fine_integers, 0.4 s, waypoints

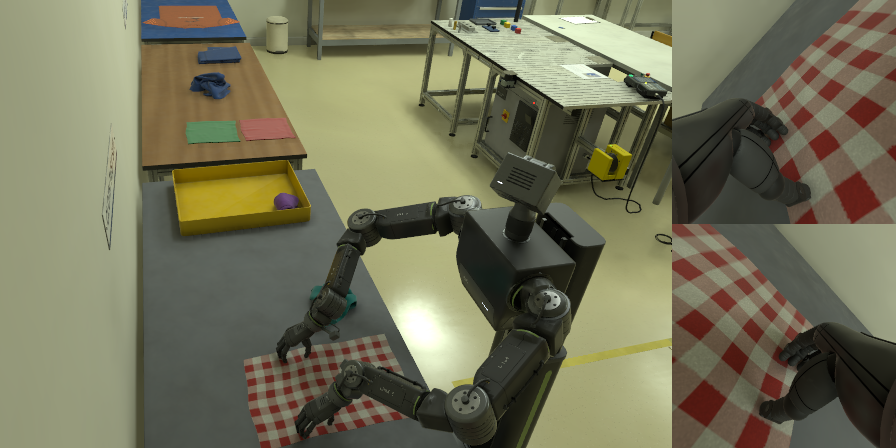R 586 -108 12, 1 0 -100, 100 1 1, 51, tips 11 8 105, 17 71 106, 3 73 105, -10 73 102, -23 74 91. L 584 124 12, 1 0 -100, -100 -2 -1, 61, tips 11 -2 104, 18 -74 105, 3 -77 105, -10 -75 102, -23 -76 91. Base. Camera 845 975 1236, -25 -79 -56, -96 27 6
58586,-10827,1243,22010,22337,117,5135,1111,797,10468,1749,7060,10568,322,7324,10478,-1026,7276,10242,-2285,7384,9145,58373,12391,1178,-22361,21943,-162,6080,1067,-199,10380,1751,-7405,10530,308,-7673,10464,-1031,-7457,10242,-2292,-7601,9132,0,0,0

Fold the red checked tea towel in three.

58743,-10919,733,21992,22302,160,0,1585,5014,9216,1654,4085,9971,320,4949,10174,-1024,5514,10243,-2280,5731,9147,58504,12396,681,-22365,21930,-175,3980,1294,-979,10481,1751,-6709,10528,309,-7008,10573,-1029,-6758,10242,-2272,-6780,9177,5,-7,1
